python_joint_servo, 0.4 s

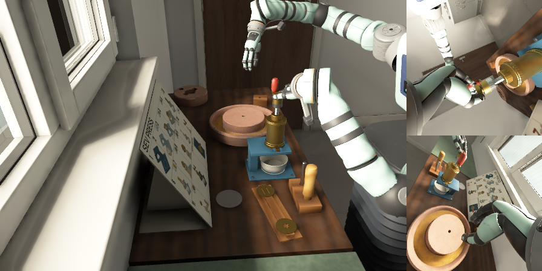R joints 83 84 -55 93 138 -80 -5, 553 -291 251, 0 0 -100, 57 82 0, 35, tips 13 16 105, 17 63 106, 3 63 105. L joints 61 31 -15 107 114 -87 -68, 525 3 266, 64 -61 -47, 69 72 0, 10, tips 14 -25 104, 12 -56 106, 6 -38 53. Torso joints 181. Base. Camera 745 856 661, 0 -86 -52, -100 3 -5
right.servo_j([1.455, 1.473, -0.958, 1.617, 2.408, -1.388, -0.081])
right.gripper.move(0.035)
right.move_thumb(0.013, 0.016, 0.105)
right.move_index(0.017, 0.063, 0.106)
right.move_middle(0.003, 0.063, 0.105)
left.servo_j([1.069, 0.535, -0.261, 1.859, 1.986, -1.521, -1.192])
left.gripper.move(0.010)
left.move_thumb(0.014, -0.025, 0.104)
left.move_index(0.012, -0.056, 0.106)
left.move_middle(0.006, -0.038, 0.053)
torso.move(0.181)
base.move(0.000, 0.000, 0.000)

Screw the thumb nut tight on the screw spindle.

right.servo_j([1.457, 1.476, -0.958, 1.625, 2.407, -1.387, -0.075])
right.move_thumb(0.013, 0.015, 0.104)
right.move_index(0.017, 0.064, 0.105)
right.move_middle(0.004, 0.063, 0.105)
left.servo_j([1.117, 0.537, -0.264, 1.713, 2.243, -1.640, -1.360])
left.gripper.move(0.000)
left.move_thumb(0.016, -0.058, 0.088)
left.move_index(0.019, -0.022, 0.087)
left.move_middle(0.006, -0.037, 0.053)
